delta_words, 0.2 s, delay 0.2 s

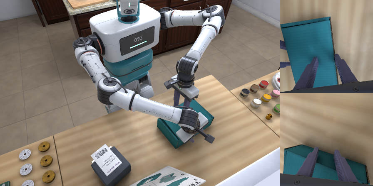R 252 781 417, 35 91 24, -75 42 -50, 44. L 187 727 535, 3 100 -5, -56 6 83, 48. Base. Camera 826, -1 75 66, 100 1 0

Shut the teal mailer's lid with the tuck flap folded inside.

R right 0 L left 2 down 15 away 2 tipaway 3 tipleft 2 close 1 B500500500
